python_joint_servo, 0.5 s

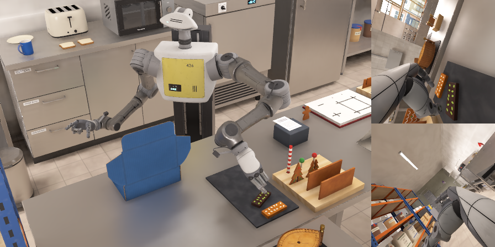R joints -46 12 18 111 30 30 72, 259 -575 764, 99 14 3, 12 -93 34, 74, tips 9 -10 133, 17 112 134, 7 48 80, -11 44 71. L joints 77 58 -81 86 44 -89 64, 763 434 923, -16 48 -86, -91 -42 -7, 29, tips 13 -19 134, 17 -83 136, 6 -47 80, -11 -43 71. Torso joints 617. Base. Camera 1983 459 1897, -84 -21 -50, -22 98 -4
right.servo_j([-0.795, 0.215, 0.317, 1.943, 0.521, 0.520, 1.263])
right.gripper.move(0.074)
right.move_thumb(0.009, -0.010, 0.133)
right.move_index(0.017, 0.112, 0.134)
right.move_middle(0.007, 0.048, 0.080)
right.move_ring(-0.011, 0.044, 0.071)
left.servo_j([1.335, 1.017, -1.417, 1.494, 0.761, -1.546, 1.122])
left.gripper.move(0.029)
left.move_thumb(0.013, -0.019, 0.134)
left.move_index(0.017, -0.083, 0.136)
left.move_middle(0.006, -0.047, 0.080)
left.move_ring(-0.011, -0.043, 0.071)
torso.move(0.617)
base.move(0.000, 0.000, 0.000)

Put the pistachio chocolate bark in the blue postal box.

right.servo_j([-0.796, 0.213, 0.320, 1.950, 0.521, 0.514, 1.262])
right.move_middle(0.007, 0.047, 0.080)
right.move_ring(-0.010, 0.043, 0.072)
left.servo_j([1.292, 1.175, -1.425, 1.678, 0.681, -1.259, 0.934])
left.move_thumb(0.014, -0.019, 0.134)
torso.move(0.615)
